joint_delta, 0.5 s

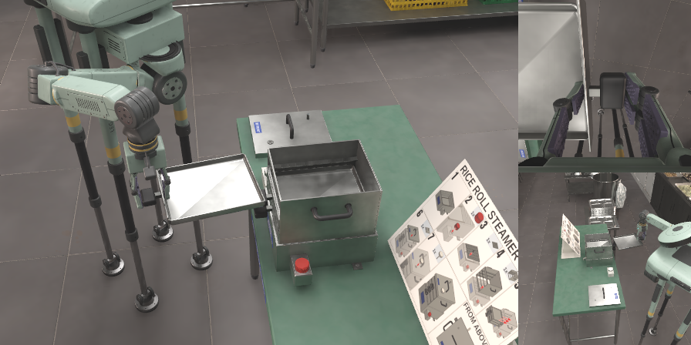R joints 96 111 -74 99 -66 102 38, 574 -312 215, -1 0 -100, -49 -87 1, 51. Torso joints 617. Base. Camera 1440 -833 1125, -53 54 -65, 72 69 -1

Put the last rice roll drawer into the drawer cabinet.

R467510487483504488559490 B500500500
